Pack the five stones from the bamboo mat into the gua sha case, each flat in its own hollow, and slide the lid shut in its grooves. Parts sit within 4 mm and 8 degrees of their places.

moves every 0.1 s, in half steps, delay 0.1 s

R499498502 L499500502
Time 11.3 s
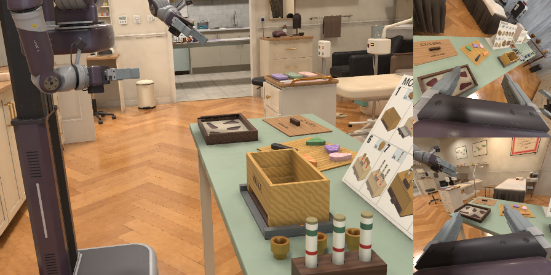C516 R446542562580507559560488421094e397470515 L493524650561550439449465421094e431431686

B501498500
B503493498
B505487496
B508481495
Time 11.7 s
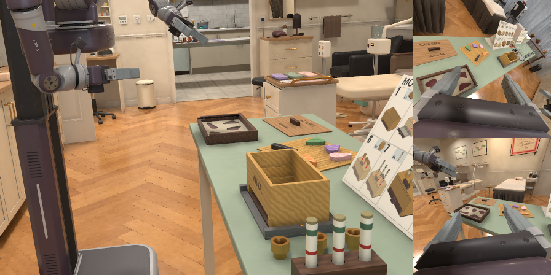C516 R446541560580507559559487421094e398470514 L494524648561550438449465421094e432431685

B511474494
B513468492
B515462490
B517457489
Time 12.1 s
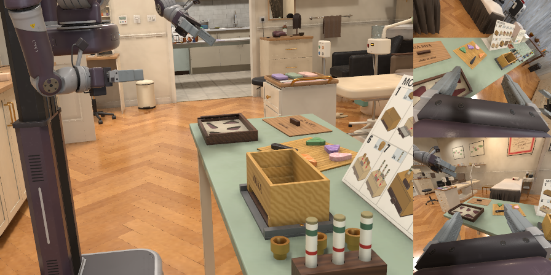C516 R451541547582507557558488419094e401470503 L501524634559550437447465423094e439431673

L500498500 B519452488
B520448487
B522445486
B524441485
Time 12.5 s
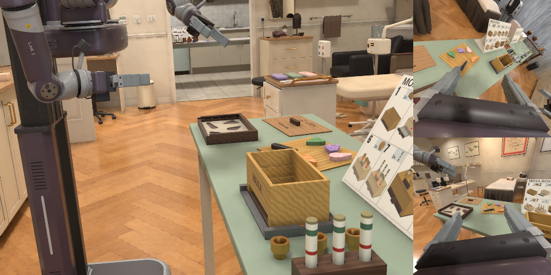C516 R459541523584507554554488417094e407470483 L512524608557550435444465425094e451431651

B524438485
B525437484
B526435484
B526434484
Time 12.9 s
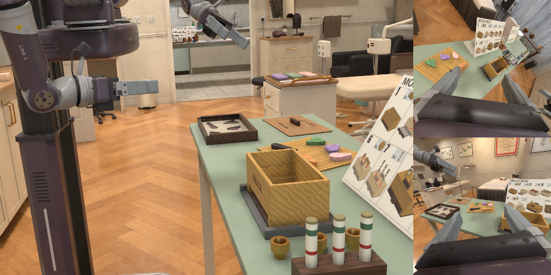C516 R468542493586507550550488414094e414470456 L525524575554550432441465427094e465431622

B525435483
B525436483
B525437484
B525439485
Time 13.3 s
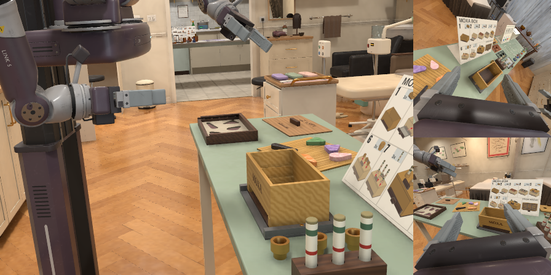C516 R475542461589507545546488412094e419470427 L536524540550550429437465431094e479431590

B524441485
B522444486
B520448487
B518453488
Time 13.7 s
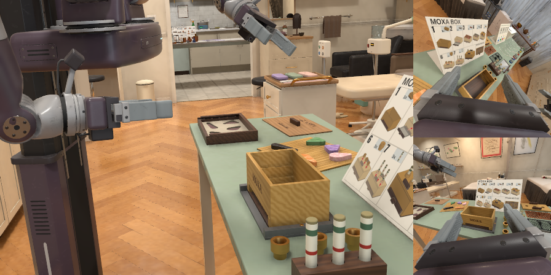C516 R480542433591507541542488410094e423470401 L545524509547550427434465433094e491431561

B517458489
B515463491
B512469493
B510475494
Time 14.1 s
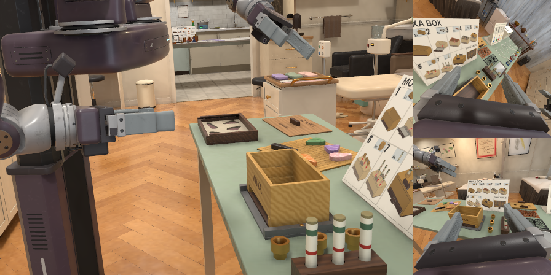C516 R483542413592507538539488409094e425470381 L550524487544550426432465435094e498431539

B508481495
B505488497
B502495498
hold
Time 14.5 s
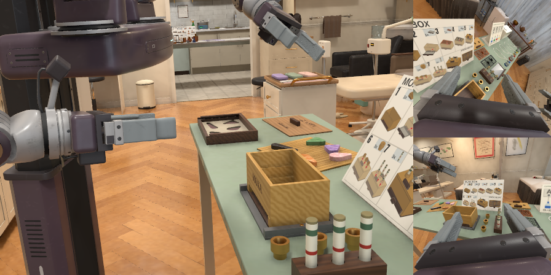C516 R484542404592507537538488408094e425470372 L552524478543550425431465436094e501431529

hold
hold
hold
hold
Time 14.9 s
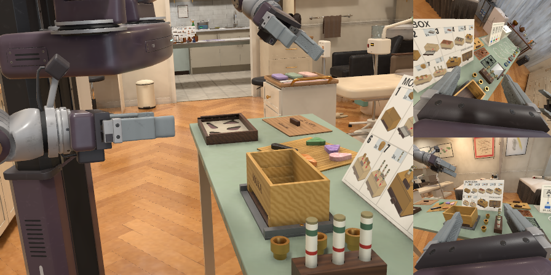C516 R484541405593507537538488408094e425470372 L552524479543550425431465437094e501431529

hold
hold
hold
hold
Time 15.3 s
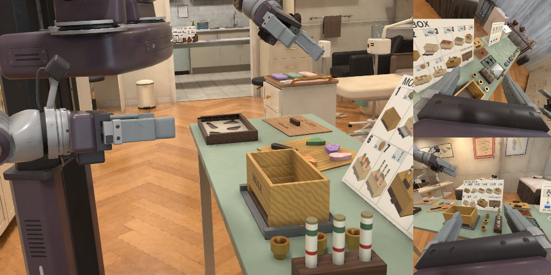C516 R484542405593507537538488408094e425470372 L552524478543550425431465437094e501431529

L512512507499496502460
L528526516500490506500
L544540529498478514500
L558548542496464520500
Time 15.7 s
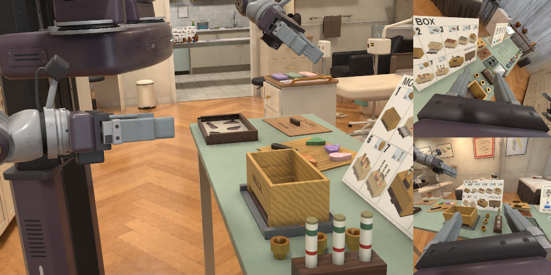C516 R484542405593507537538488408094e425470372 L556528480546552428436462433054e504433529

L565554556495452526500
L568558565493442532500
L567558574490436533500
L565556577489432532500
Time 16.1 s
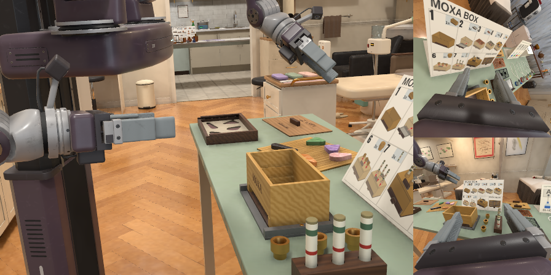C516 R484542405593507537538488408094e425470372 L571541492558560444475448418054e511440530

L561554578487430531500
L554554577483430530500
L551550576480428526500
L546546571478428526500
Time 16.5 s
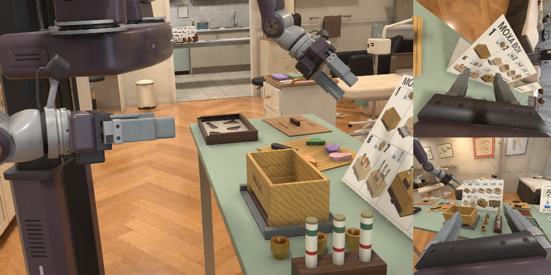C516 R484542405593507537538488408094e425470372 L584553509565569469530439427054e519448531

L539542566475428524500
L536540563473428523500
L531544556473432523500
L524550551471434527500
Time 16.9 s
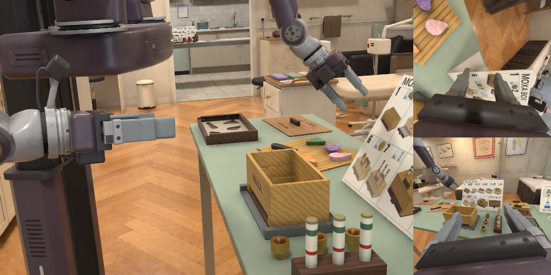C516 R484542405593507537538488408094e425470372 L593563523562578489571438467054e525455532

L514554549473438532500
L506558548476442537500
L495558552478442541500
L486554559478438536500
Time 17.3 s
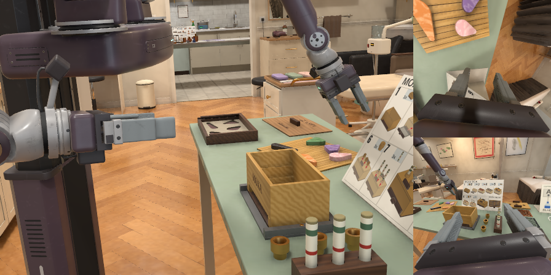C516 R484542405593507537538488408094e425470372 L596576532543590498589458516054e531465535

L488546554477434525500
L494538539474432515500
L495536526473430508500
L497536518472430504500
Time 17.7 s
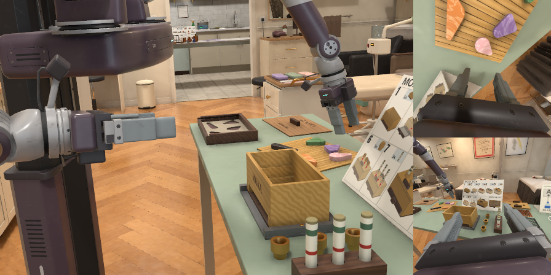C516 R484542405593508537538488408094e425470372 L594587542526596497573482566054e536475541

L496542514474436504500
L496544516477446503500
L495542513485466500500
L498532510494484500500
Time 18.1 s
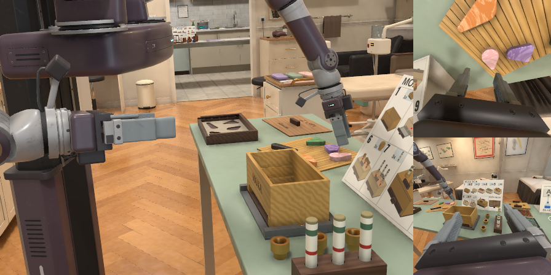C516 R484542405593508537538488408094e425470372 L593596545526596491536499593054e536484546

L498516504
hold
L497500501
L499500502500500500500
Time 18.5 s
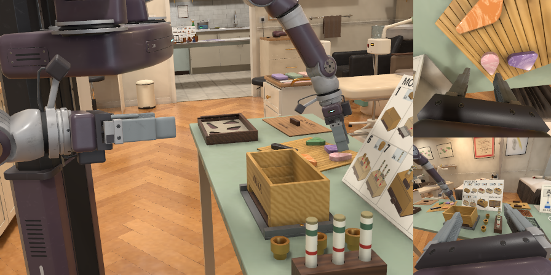C516 R484542405593507537538488408094e425470372 L593600546526596491532500595054e536489547

hold
hold
hold
L497498501
L495502507500498500500
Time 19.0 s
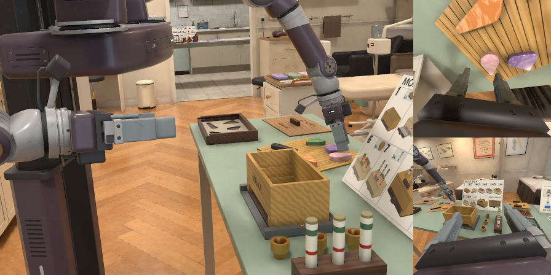C516 R484542405593507537538488408094e425470372 L593600546526596491532500595054e536489547

L491510516500494500500
L489518521500492500500
L490524520500490500500
L491524516
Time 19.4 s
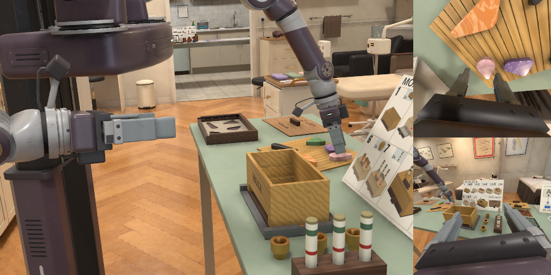C516 R484542405593507537538488408094e425470372 L592603549526596492528500596054e536491548

L494518508500498500500
L497512503500498500500
L499506502
hold
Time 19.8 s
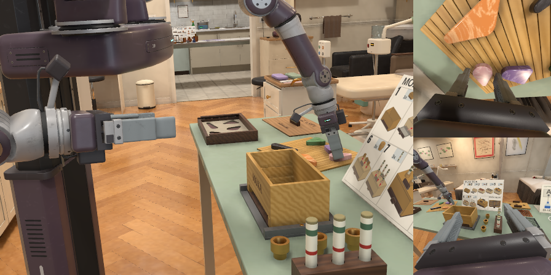C516 R484542405593507537538488408094e425470372 L591607550526596493525500597054e535495549

hold
L497498501500500500460
L497498501500500500460
L499500502500500500460
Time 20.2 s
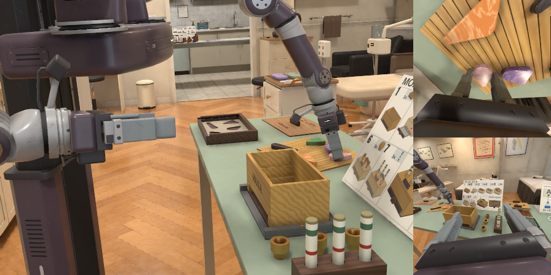C516 R484542405593507537538488408094e425470372 L591607550526596493525500597042e535495549

L499500502500500500490
L499498502500500500490
L499500502500500500490
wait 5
L497482501
L497462503
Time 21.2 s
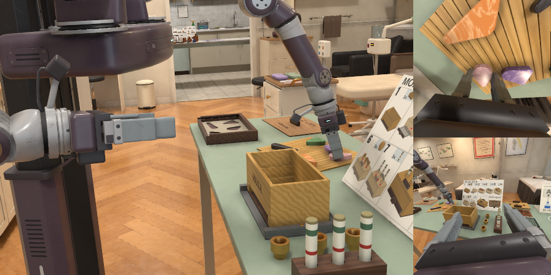C516 R484542405593507537538488408094e425470372 L591607550526596493525500597042e535495549

L492448518500498500500
L486440538502496501500
L475444563503490503500
L465454587505482504500
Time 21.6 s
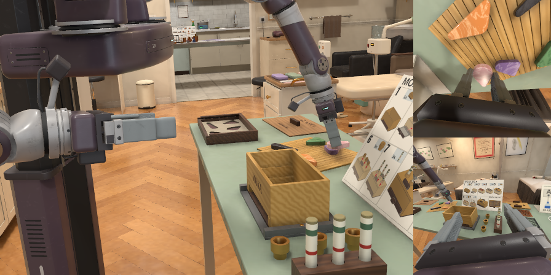C516 R484542405593507537538488408094e425470372 L589597554527596494524499597042e535484551

L462464597505478504500
L454472598507478505500
L450478598505478504500
L446484597504478506500
